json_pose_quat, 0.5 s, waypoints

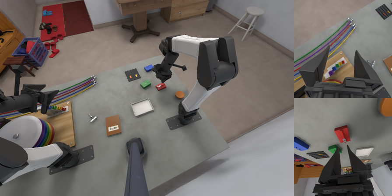R 314 -269 867, 0 40 -92, -100 -7 -3, 24. L 375 310 967, 56 -39 -73, -65 -76 -9, 75. Camera -96 -23 1430, 49 -17 -86, -34 -94 0
{"right": {"position": [0.314, -0.269, 0.867], "rotation": [0.148, -0.719, 0.665, 0.139], "gripper": 0.024}, "left": {"position": [0.375, 0.310, 0.967], "rotation": [0.086, 0.867, -0.338, 0.355], "gripper": 0.075}}

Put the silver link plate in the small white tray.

{"right": {"position": [0.308, -0.253, 0.828], "rotation": [0.134, -0.740, 0.642, 0.149]}}
